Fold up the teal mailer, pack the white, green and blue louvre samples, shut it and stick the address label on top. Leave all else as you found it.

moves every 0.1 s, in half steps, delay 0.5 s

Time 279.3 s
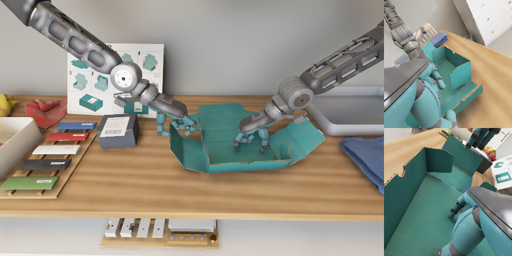C533 R545610389500600499401500510042t515506624i515583625m506544575r490540566e638504393 L491589381515599498402515512027t515482606i516423608m506456575r490460566e393487396

L566506511500476500500
Rt502511499 L559512511500474500500t501501500
Rt502510499 L546512510500476500500t501501500
Rt502509499 L507510507500480500500
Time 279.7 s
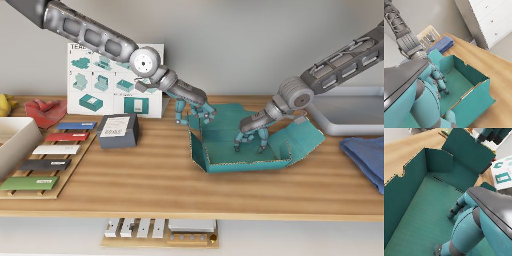C533 R545610389500600499401500510035t517513624i515583626m506544575r490540566e638503393 L506582383516599498402516511028t515482606i516423608m506456575r490460566e397494395

Rt502508500 L470506503500482500500t501501500
Rt501506500 L442506499502480501500
Rt501506500 L434508499501476498500
Rt500505500i502484498 L433516498501476498500
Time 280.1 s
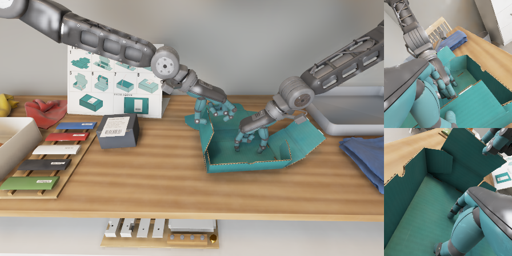C533 R545610389499600499401499510034t517514624i515583626m506544575r490540566e638503393 L519583385516599500401516494028t515483607i516423608m506456575r490460566e405501383

L434526499502478501500
Rt500504500 L437532499502478501500
Ri502487499 L443534500500480500500
Rt500503500i502489499 L452532498500484500500
